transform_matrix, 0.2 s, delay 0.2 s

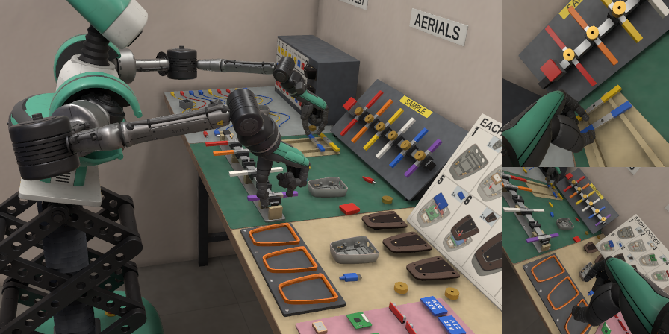R 397 -502 173, 0 0 -100, 91 42 0, 32, tips 15 14 125, 15 79 125, 7 44 74, -10 40 66, -21 39 59. L 732 108 45, 0 0 -100, -100 5 0, 9, tips 15 -30 124, 15 -64 126, 7 -44 74, -10 -40 66, -21 -39 59. Base. Camera 64 -1384 670, 27 86 -42, 96 -28 4
right matrix: -0.423 0.906 0.002 0.397 0.906 0.423 0.002 -0.502 0.001 0.002 -1.000 0.173; gripper: 0.032; thumb: 0.015 0.014 0.125; index: 0.015 0.079 0.125; middle: 0.007 0.044 0.074; ring: -0.010 0.040 0.066; little: -0.021 0.039 0.059
left matrix: -0.047 -0.999 -0.004 0.732 -0.999 0.047 0.003 0.108 -0.003 0.004 -1.000 0.045; gripper: 0.009; thumb: 0.015 -0.030 0.124; index: 0.015 -0.064 0.126; middle: 0.007 -0.044 0.074; ring: -0.010 -0.040 0.066; little: -0.021 -0.039 0.059
base: 0.000 0.000 0.000

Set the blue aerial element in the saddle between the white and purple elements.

right thumb: 0.016 0.015 0.124; index: 0.015 0.079 0.126
left matrix: -0.047 -0.999 -0.004 0.733 -0.999 0.047 0.004 0.109 -0.004 0.004 -1.000 0.040
